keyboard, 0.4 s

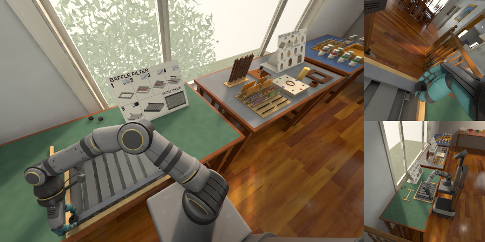R -389 599 48, 0 100 1, 13 1 -99, 21, tips 11 22 104, 20 55 105, 6 56 105. Base. Camera 650, 0 76 65, 100 0 0

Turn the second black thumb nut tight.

> a1 e44 x16 thumb 1 0 0
